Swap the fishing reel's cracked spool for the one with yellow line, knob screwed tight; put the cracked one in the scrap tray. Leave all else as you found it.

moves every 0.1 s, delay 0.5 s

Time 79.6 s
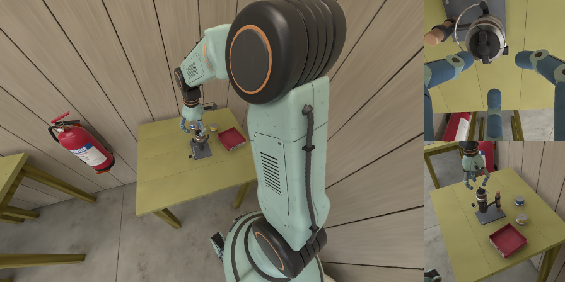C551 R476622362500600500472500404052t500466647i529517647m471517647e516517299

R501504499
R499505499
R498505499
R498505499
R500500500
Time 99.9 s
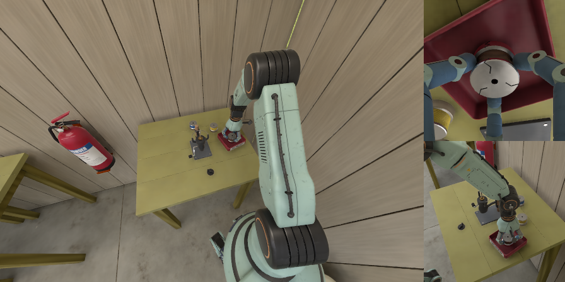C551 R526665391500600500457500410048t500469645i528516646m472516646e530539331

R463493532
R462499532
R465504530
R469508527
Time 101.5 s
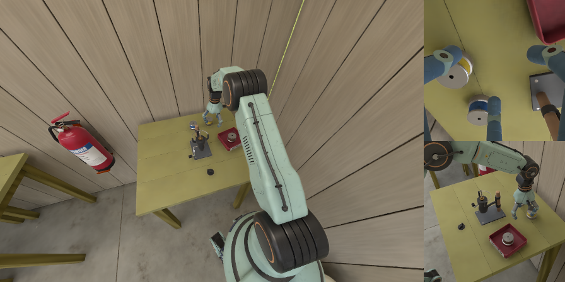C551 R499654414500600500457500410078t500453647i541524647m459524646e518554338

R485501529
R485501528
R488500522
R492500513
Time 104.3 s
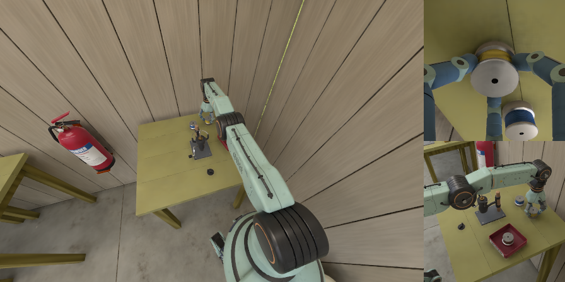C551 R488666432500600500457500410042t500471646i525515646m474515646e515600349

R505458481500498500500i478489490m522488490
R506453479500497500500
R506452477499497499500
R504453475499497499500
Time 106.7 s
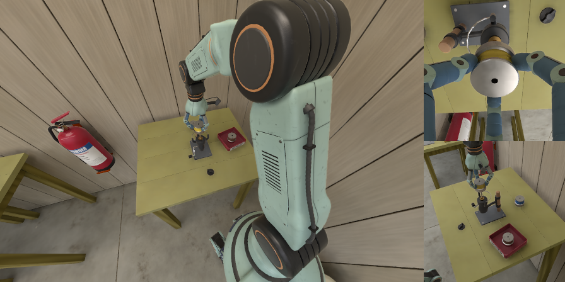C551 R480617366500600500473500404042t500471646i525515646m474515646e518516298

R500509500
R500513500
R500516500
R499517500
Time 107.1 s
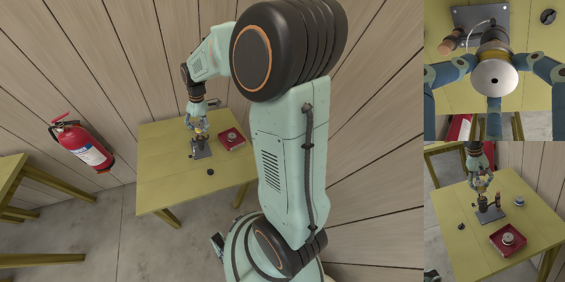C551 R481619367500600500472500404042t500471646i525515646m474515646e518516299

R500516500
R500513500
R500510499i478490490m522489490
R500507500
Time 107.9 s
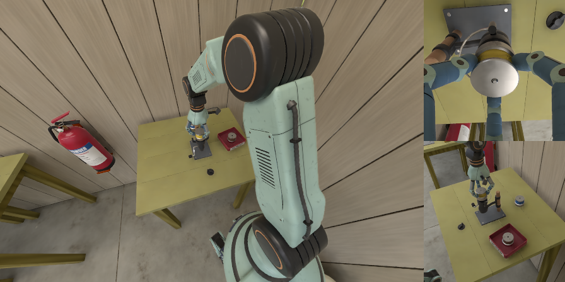C551 R481630367500600500472500404042t500471646i525515646m474515646e516519303

R500503500499516500500
R500502500500519500500
R500502499500520500500
R500503499500520500500
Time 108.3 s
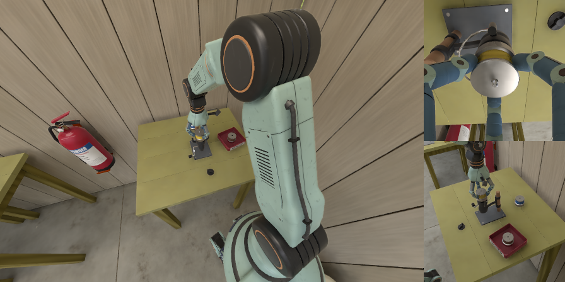C551 R480631367500600500472500404042t500471646i525515646m474515646e516520304

R500503500500520500500
R500502500500519500500
R500502500500518500500
R500500499500511500500
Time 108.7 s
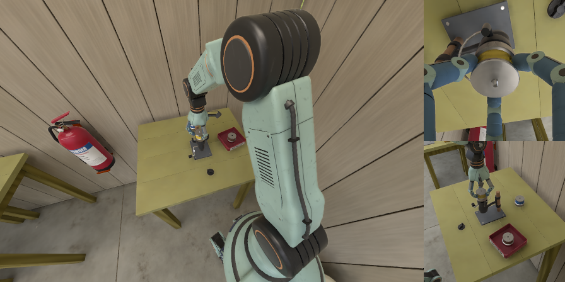C551 R480631367500600500452500412042t500471646i525515646m474515646e516520304

R500500499500504500500
hold
hold
Rt500509497i488494496m512494496
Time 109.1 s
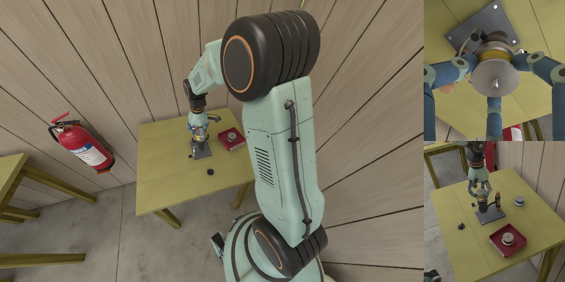C551 R481632367500600500427500432043t500471646i525515646m474515646e516520304

R500499500t500501500i499500500m501500500
Rt500498500i502501500m498501500
R500498500t500496500i503502500m497502500
R500491500t500491500i507504500m493504500
R500482500t500491500i507504500m493504500
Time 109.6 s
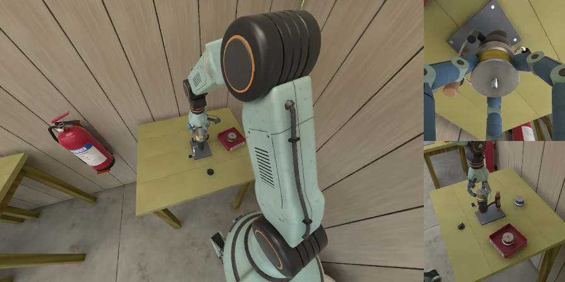C551 R481632366500600500424500435043t500471646i525515646m474515646e516520304

R500470498t500494500i505502500m496503500
R502463494499498500500
R508470478499493500500
R514484463500487500500
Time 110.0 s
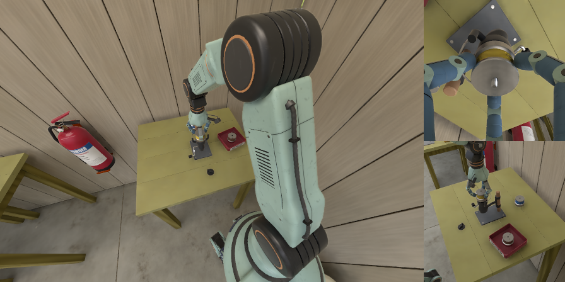C551 R481630366500600500424500435052t500467646i529517647m470517646e516519303

R517493454500484500500
R517499452500484500500
R516505456499484500500
R515512459499482499500
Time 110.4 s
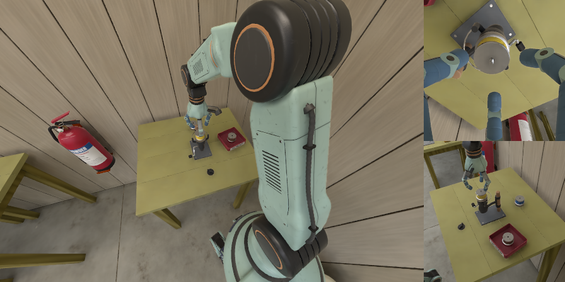C551 R482617362500600500427500431062t500461646i534520647m466520646e520514295

R510524471499483499500
R506536483499484500500
R502545493499486500500
R500550499500490500500
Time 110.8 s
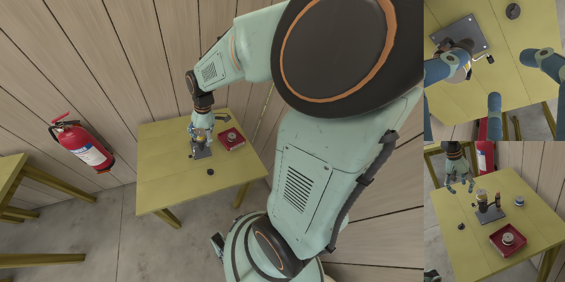C551 R490616342499600500446500416062t500461646i534519647m466520646e529507279

R500551500500495500500
R500550500
R500548500
R500543500
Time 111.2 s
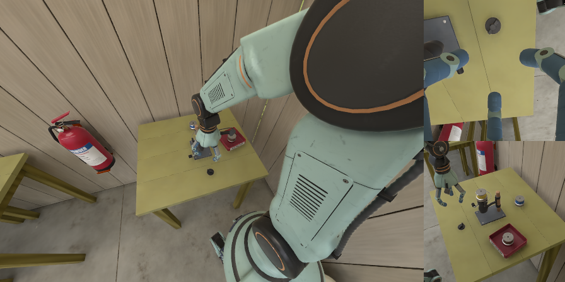C551 R493628334500600500466500406062t500461646i534519647m466520646e529507278

R500532500
R500521500
R501511499
hold
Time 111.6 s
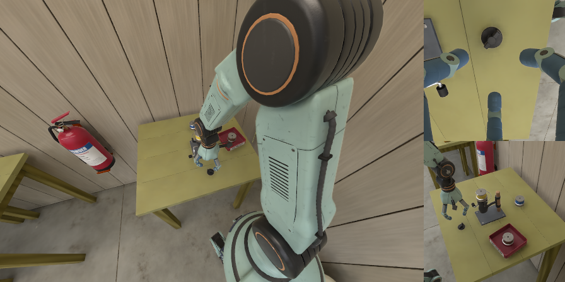C551 R493650333500600499473499404062t500461646i534519647m466520646e520513293

hold
hold
R501506502500505500500t500505500i495497500m505497500
R502513504501510500500t500511500i489494500m510494500
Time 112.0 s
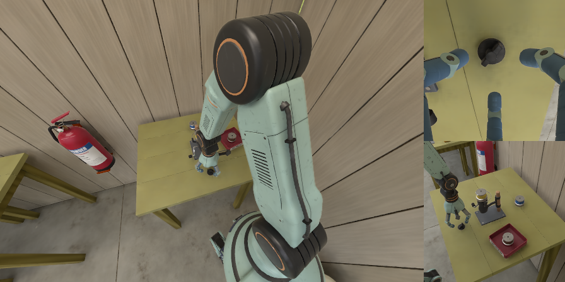C551 R493663333500600499472499404062t500461646i534519647m466520646e513521304

R501515503501512500500t500511500m510494500
R500515501500511500500t500511500i489494500m510494500
R500512500500506500500t500511500i489494500m510494500
R500508500500502500500t500511500i491494500m510494500
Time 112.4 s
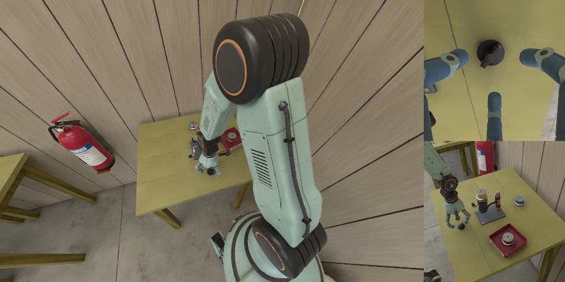C551 R493663333500600500471500404062t500461646i534519647m466520646e513521304

R501504500t500507498i490494496m510494496
Rt500518491i476486485m523486486
Rt500527483i466480472m533481473
Rt500530482i464479470m535480471
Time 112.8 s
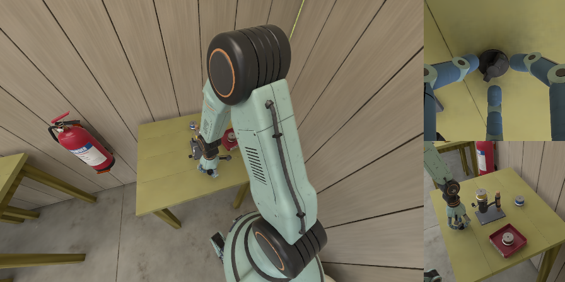C551 R494670334500600500456500410036t500474646i522513647m477513647e510525309

Rt500531481i464479469m536479470
hold
hold
hold
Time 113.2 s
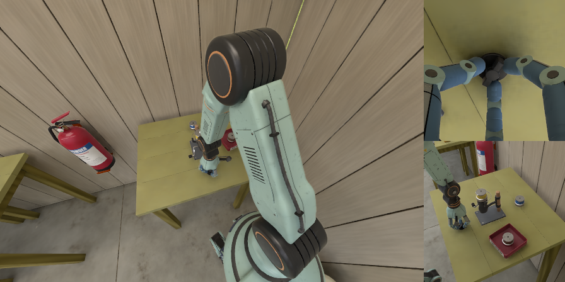C551 R494671335500600500456500410023t500480646i516510646m483510646e510526310

hold
R500501500
R500494500
R500483500500499500500
R500469499500498500500t500526485i468481476m531482476
R500458499500497500500t500522488i472484481m527484481
R500452500500497500500t500524487i471483479m529483479
R500450500500497500500t500527485i468481475m532482476
R500448500499497500500t500529482i465479471m535480472
R500448501499497500500t500531481i464479469m536479470
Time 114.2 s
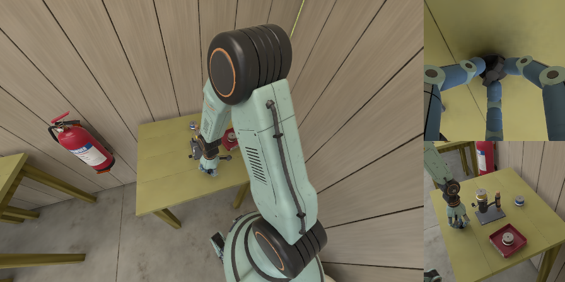C551 R494665334500600500457500410023t500480646i516510646m483510646e513521304

R498451505500497500500t500530481
R495452512500497499500
R490460525499496499500
R485472536499496500500
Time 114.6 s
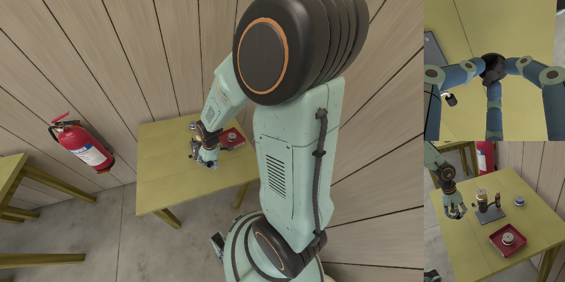C551 R494644334500600501461500408023t500480646i516510646m483510646e523511288

R482486544500496500500
R481496547500497500500
R481502545500497500500
R484507539
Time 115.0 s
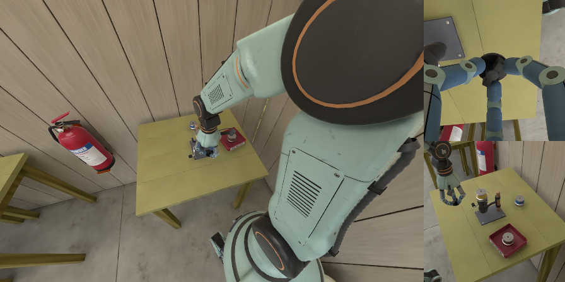C551 R493625337500600501465501406023t500480646i516510646m483509646e528507280

R490512526501499500500
R495514513501499500500
R498509503t500528483i466480472m534481473
R500503500t500523488i472483480m528484481
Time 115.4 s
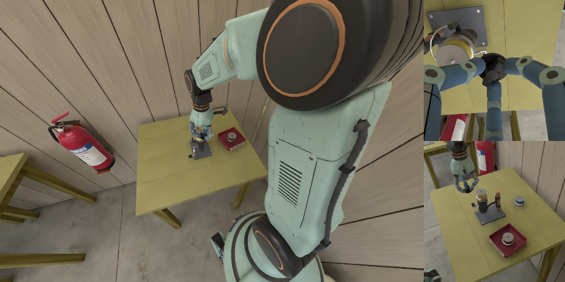C551 R485617354500600499470500405023t500480646i516510646m483509646e523511289

Rt500522488i473484480m527485481
hold
hold
R500501499
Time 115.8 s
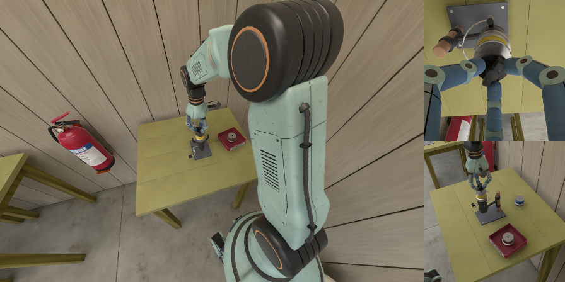C551 R480622366501600500472500404023t500480646i516510646m483509646e517517300

R500502498
R500503499
R500504500
R500504500
R500504500
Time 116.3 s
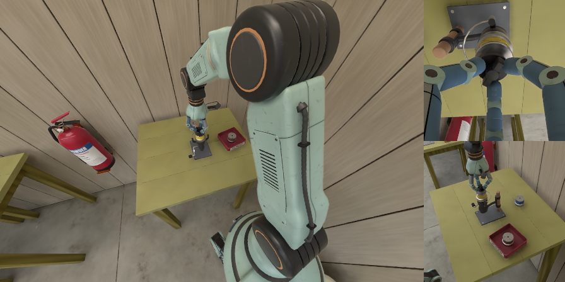C551 R480622366500600500472500404023t500480646i516510646m483510646e518517300

R500504500
R500504500500504500500
R499502500500522500500t500524487i470483478m529484479
R498501500500542500500t500527485i467482475m532482476
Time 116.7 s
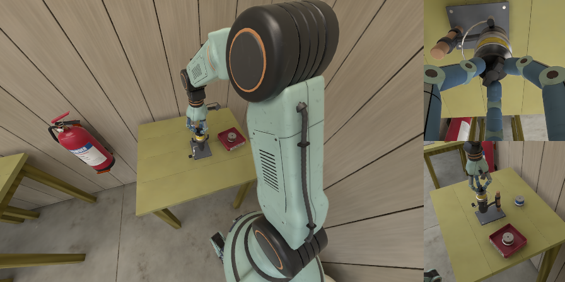C551 R480623366500600500473500404023t500480646i516510646m483510646e517517300

R498501501500552501500t500529482i465480470m535480471
R498501501500554501500t500531481i463479469m536480470
R498501501500555500500
R498501501500555500500
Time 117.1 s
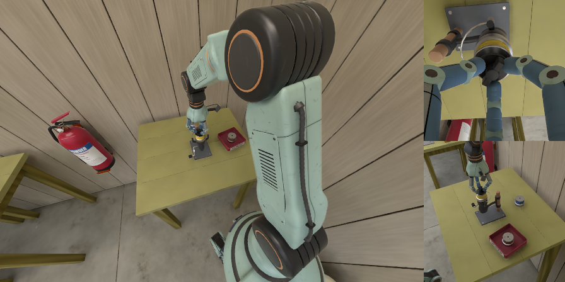C551 R480625366500600500466500406023t500480646i516509646m483509646e517518301

R499501501500554500500
R499501501500552500500
R499501501500532500500
R499501501500512500500
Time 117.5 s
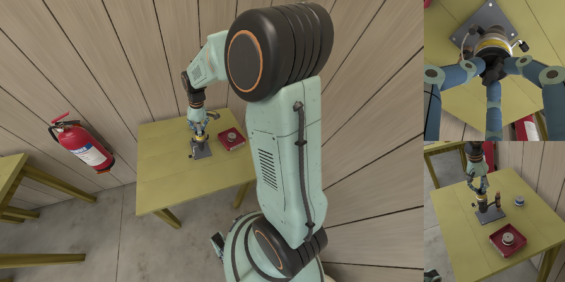C551 R480625366500600500416500446023t500480646i516509646m483509646e517518301

hold
hold
Rt500530482i465480470m536481471
R499500500t500522488i473485480m527485481
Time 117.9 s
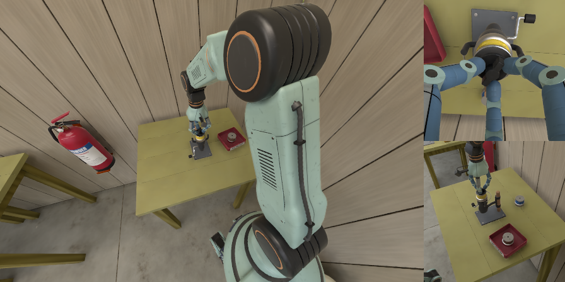C551 R480625367500600499404500528023t500480646i516509646m483509646e517518302

R499499500t500505496i493496494m508496494
R499498500t500492500i508505500m493505500
R498497501t500490501i511507501m491507501
R497496500t500489502i512508502m489508502
R494499498t500495501i506504501m494504501
R490500496t500499500m498501500
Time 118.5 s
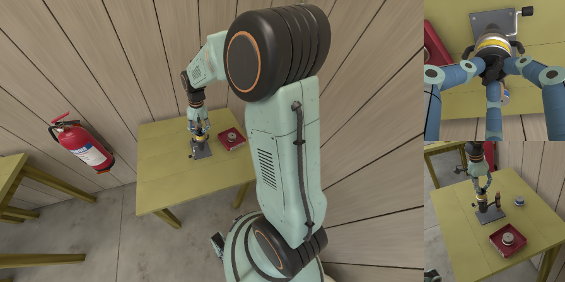C551 R480625367500600499405500532023t500480646i516509646m483509646e517518302

R487500493501498500500
R485500493501497500500
R482500499500497500500
R480500506499496501500
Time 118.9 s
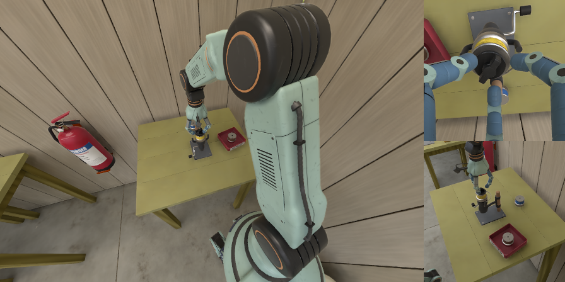C551 R479624367500600499405500532044t500470647i526515647m474515647e516518302

R486501515500495501500t500503499
R496501521500495500500t500504499
R508501520500495500500t500505499
R518500514500495500500
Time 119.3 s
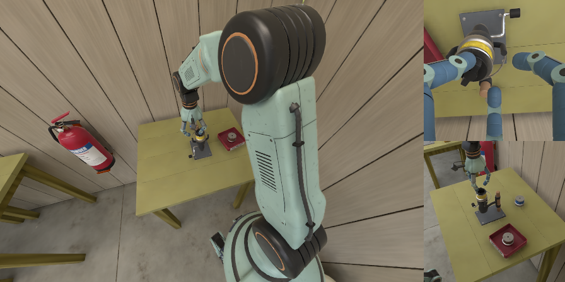C551 R472624365500600500404500529047t500467647i526515647m473515647e513519302

R523500502500495500500
R522500491500496500500t500498501
R513501481500496500500t500496501
R503500477500495500500t500495501
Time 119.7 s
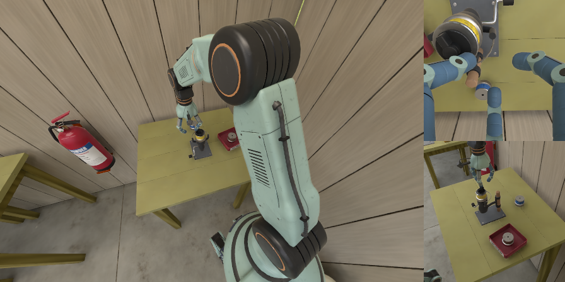C551 R469624371500600500403500523044t500471646i526516647m473515647e511522305

R492500478500495500500t500494501
R483500484500496500500
R478500494500496500500
R477501505500495500500
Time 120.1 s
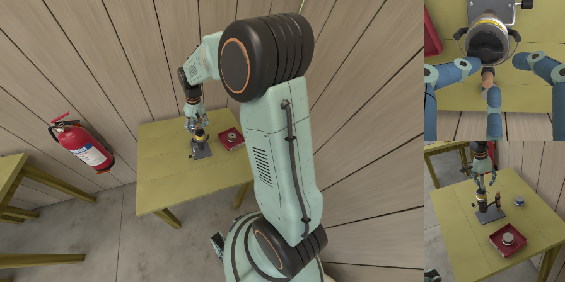C551 R477624369500600500401500515042t500474646i526515647m473515647e515520303

R485501516500495500500t500504499
R495500522500496500500t500505499
R508500520500496500500t500505499
R518500515500495500500t500502500
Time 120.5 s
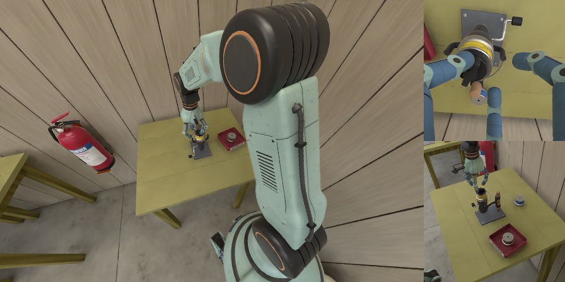C551 R472624363500600500400500508048t500466647i526515647m473515647e514518300

R523500503500495500500
R522501491500495500500t500498501
R514501481500495500500t500496501
R504500476500496500500t500495501
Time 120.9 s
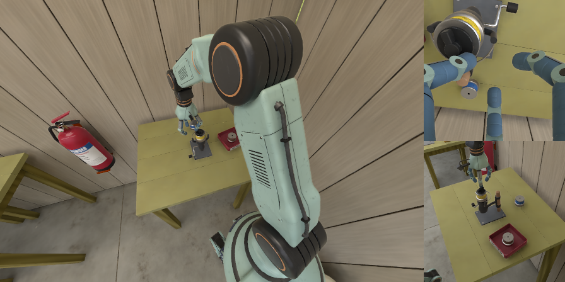C551 R468624369500600500400500502044t500471646i526516647m473515647e512522304

R492500478500496500500t500495501
R483500484500496500500
R478500494500496500500
R478500505500495500500t500503500
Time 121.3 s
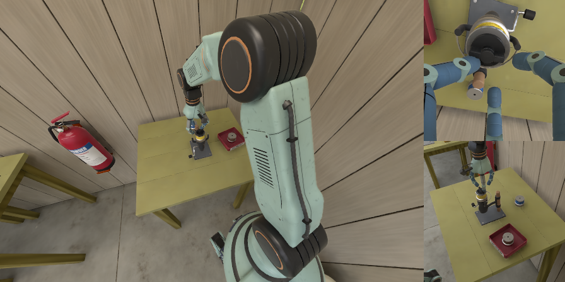C551 R477625369500600500400500495042t500474646i526515647m473515647e515520304

R486501516500495500500
R495501522500495500500t500505499
R508501521500495501500t500504499
R518501514500496501500
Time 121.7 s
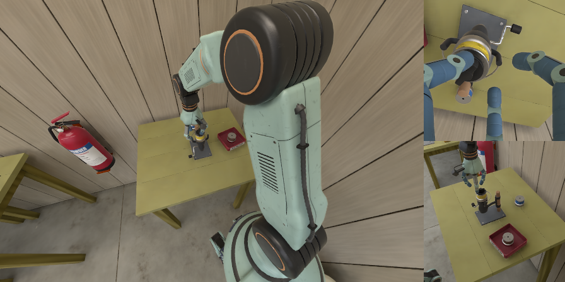C551 R472624361500600500401500487048t500465647i526516647m473515647e514518299

R523500503500496500500
R522500492500495500500t500497501
R514501483500495500500t500496501
R504501478500496500500t500495501
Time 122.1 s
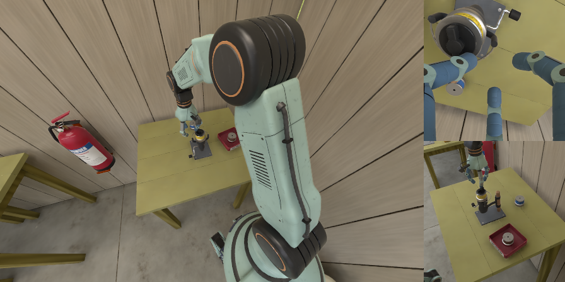C551 R469625368500600500402500480043t500472646i526516647m473515647e512521304

R497501480500497499500
R495500487500497499500t500499500
R501500496
R508500504
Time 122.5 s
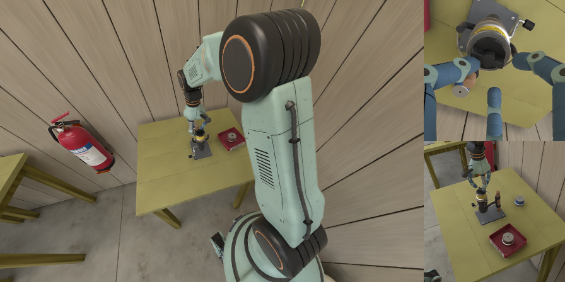C551 R477625367499600500403499474043t500473646i526515647m473515647e515520303

R509500513t500502500
R507501517
R503501512
hold
